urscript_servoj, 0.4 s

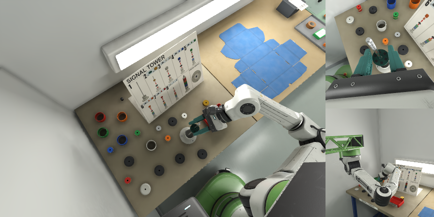R joints 111 72 -93 131 -72 68 -50, 604 -76 185, 30 65 -70, 91 -42 0, 39. Torso joints 359. Base. Camera 602 138 860, 22 -25 -94, -70 -72 2
servoj([1.9296, 1.2555, -1.6209, 2.2812, -1.2592, 1.1915, -0.8709])
rq_move(149)
set_torso([0.359])
set_base([0.000, 0.000, 0.0000])

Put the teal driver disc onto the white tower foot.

servoj([1.9955, 1.1483, -1.8352, 2.2059, -1.4179, 1.1472, -1.0127])
rq_move(165)
set_base([0.000, 0.000, 0.0001])
